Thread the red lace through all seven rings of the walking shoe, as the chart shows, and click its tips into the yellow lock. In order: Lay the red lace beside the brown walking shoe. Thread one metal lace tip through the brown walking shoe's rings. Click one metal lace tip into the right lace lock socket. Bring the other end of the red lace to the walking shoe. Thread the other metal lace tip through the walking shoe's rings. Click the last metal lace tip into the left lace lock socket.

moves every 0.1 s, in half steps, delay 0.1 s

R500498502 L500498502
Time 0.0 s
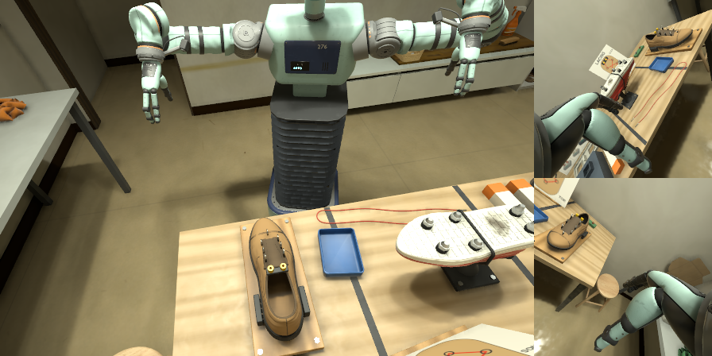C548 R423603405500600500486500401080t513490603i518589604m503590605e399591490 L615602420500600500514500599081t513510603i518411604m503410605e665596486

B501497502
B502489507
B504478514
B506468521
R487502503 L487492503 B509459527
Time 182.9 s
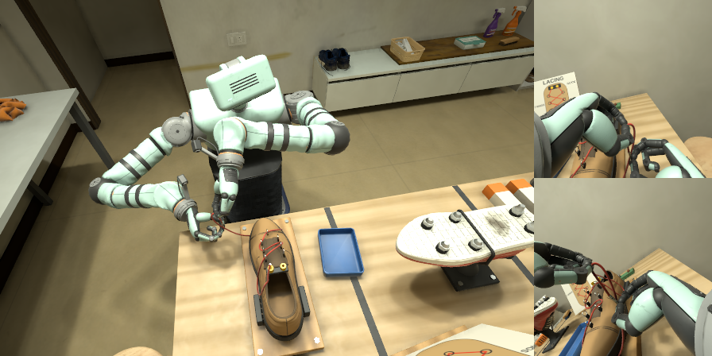C548 R463651341599509491491504400000t515532590i516543592m505536556e356668393 L461634340459579455455526586000t515466591i516456592m505462554e536628401

hold
hold
R498500514500498508500 L502500515500502502500
R495502528499498518500 L505504528500504502500
R496502540501496529500 L510508542500508502500
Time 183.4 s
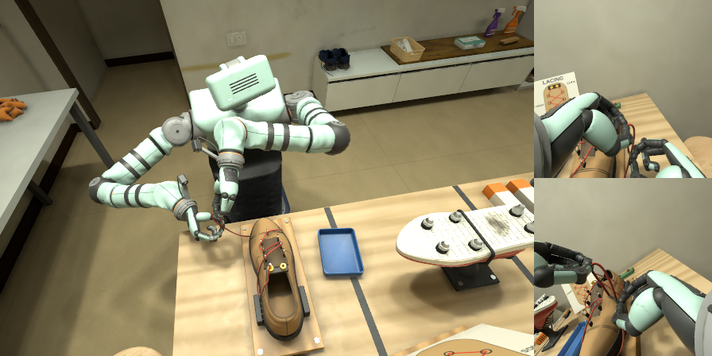C548 R463651341599510492491504400000t515532590i516543592m505536556e355666393 L461634341459579455455526586000t515466591i516456592m505462554e537629401

R497504551503494538500 L513512553499510504500
R501506560502492548500 L521518561499512504500
R507506568504490557500 L532522568499516504500
R519506569503490559500 L546524570501518504500
R533504564503488561500 L557524566501516504500
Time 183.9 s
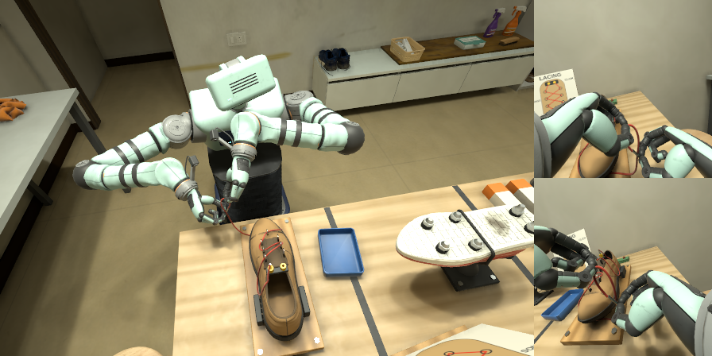C548 R462655356588548498496503400000t515532590i516543591m505536556e354648393 L466639356451576458464526589000t515466591i516456592m505462554e550632404

R546500555505488561500 L568522559501516504500
R555494549503490561500 L576520550501516504500
R564488541503490561500 L584518542499516504500
R570480532503490561500 L588512535499518504500
R573472523501490560500 L586504526501518504500
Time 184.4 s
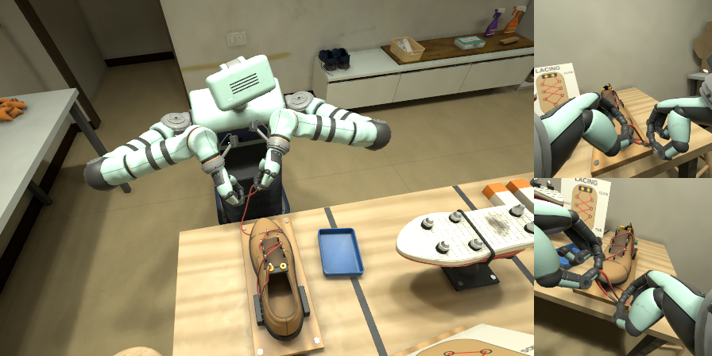C548 R474657371548588507503507400000t515532590i517542591m505536556e381632378 L484646371442574465477526594000t515466591i516456592m505462554e575641419

R574464517501490554500 L584496519499516504500
R570460510502494533500 L580488510
R566460500 L574480500
R559460486 L566470486
R555460473498500500500 L557464471500502500500
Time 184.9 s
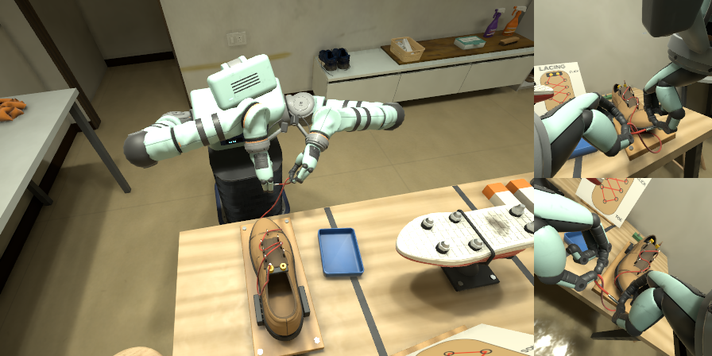C548 R493649374509599511506511401000t515532590i517542591m505536556e414614380 L508644375436572471486526595000t515466591i516456592m505462554e592643447

R548462457499502504500 L549468455495502503500
R540468442499506510500 L539474444488502505500
R523484436499512518500 L521488435482502506500
R505498433500514525500 L503502431476504506500
R487510431501514527500 L487516431473504508500
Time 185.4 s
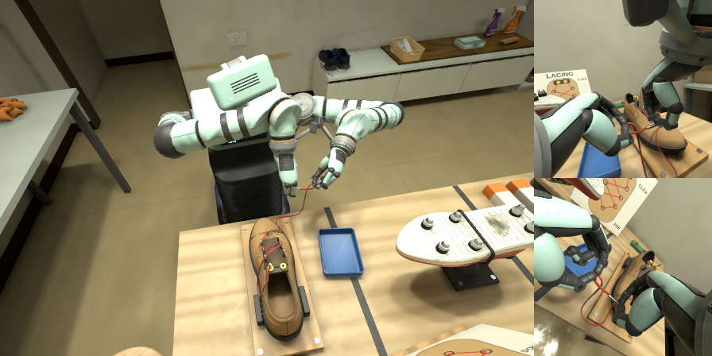C548 R505641361499599512500512401000t515532590i517542591m505536556e432612386 L520638361433567467488533594000t515466591i516456592m505462554e592646447

R476518434499514527500 L476524434473504508500
R472518441498514524500 L469524443476504506500
R473512452499512520500 L470518455480502505500
R478508465500508516500 L477510467484502506500
R483508477499506512500 L484506475488502505500
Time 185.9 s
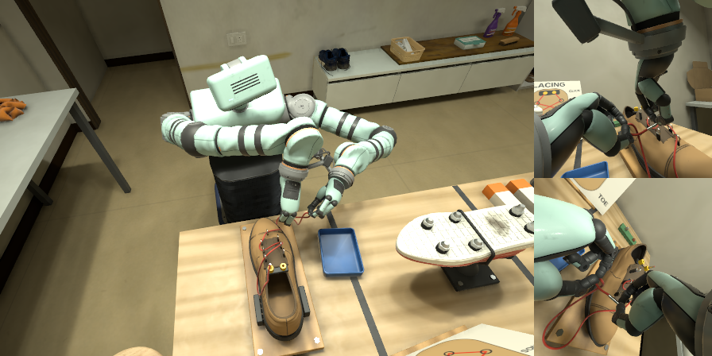C548 R500644344476596515485512402000t515532590i517542591m505536556e447616390 L515643343428555457489552585000t515466591i516456592m505462554e586662434

R488506489 L489502487493500502500
R492502498500500502500
L495496503
hold
hold
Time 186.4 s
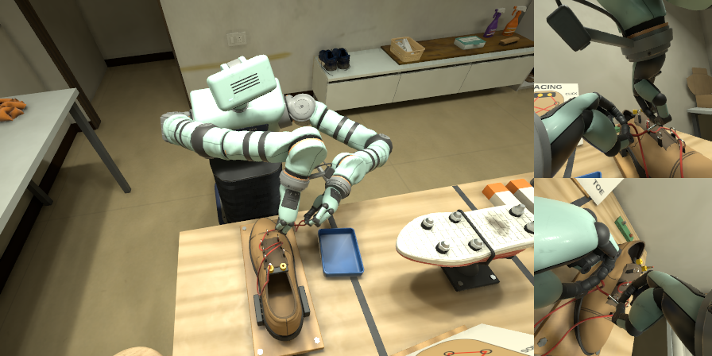C548 R498645341471594516482511402000t515532590i517542591m505536556e451619392 L513644340426550455488556582000t515466591i516456592m505462554e584666431

hold
R493498502 L496496501
R489500503 L493496502
L493498502
R493498504
L498496501
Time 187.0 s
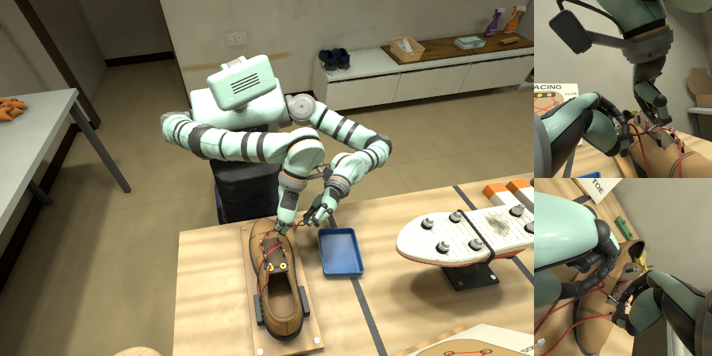C548 R497646340471594516482511402000t515532590i517542591m505536556e449619391 L512644339426550455488556582000t515466591i516456592m505462554e583667431

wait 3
Lt500498498i500502498m500500501
Lt500504499i499496499m500502503
Lt500510501i499490500m500501503
Lt500510500i499489500m500501506
hold
